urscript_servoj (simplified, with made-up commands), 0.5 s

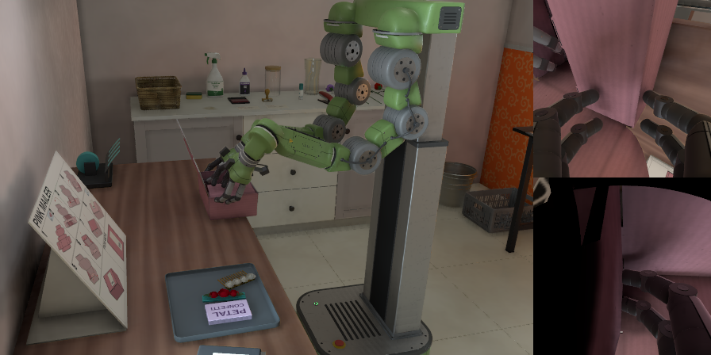R joints -23 -25 52 76 -2 -71 -47, 580 -73 836, 73 -4 -68, -2 100 -8, 3, tips 19 -13 144, 18 5 140, -18 4 144, -18 -15 145. L joints 6 -21 64 69 62 -106 -49, 564 124 887, 43 -44 -79, -2 87 -49, 47, tips 19 30 147, 18 -33 147, -18 -30 147, -18 30 147. Torso joints 672. Base. Camera 783 1514 1475, -23 -90 -36, -97 24 2
right: servoj([-0.4023, -0.4449, 0.9161, 1.3313, -0.0299, -1.2469, -0.8232])
right: rq_move(249)
right: set_thumb([0.019, -0.013, 0.144])
right: set_index([0.018, 0.005, 0.140])
right: set_middle([-0.018, 0.004, 0.144])
right: set_ring([-0.018, -0.015, 0.145])
left: servoj([0.0961, -0.3614, 1.1180, 1.2084, 1.0779, -1.8426, -0.8588])
left: rq_move(160)
left: set_thumb([0.019, 0.030, 0.147])
left: set_index([0.018, -0.033, 0.147])
left: set_middle([-0.018, -0.030, 0.147])
left: set_ring([-0.018, 0.030, 0.147])
set_torso([0.672])
set_base([0.000, 0.000, 0.0000])

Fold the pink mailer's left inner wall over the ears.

right: servoj([-0.4002, -0.4449, 0.9178, 1.3310, -0.0225, -1.2486, -0.8250])
right: rq_move(255)
right: set_thumb([0.018, 0.006, 0.134])
right: set_index([0.018, -0.020, 0.121])
right: set_middle([-0.019, -0.028, 0.122])
right: set_ring([-0.019, 0.021, 0.123])
left: servoj([-0.1518, -0.4793, 1.0151, 1.4437, 0.4786, -1.5474, -0.8755])
left: rq_move(168)
left: set_index([0.018, -0.029, 0.146])
left: set_middle([-0.018, -0.030, 0.146])
left: set_ring([-0.018, 0.030, 0.146])
set_base([0.000, 0.000, -0.0003])
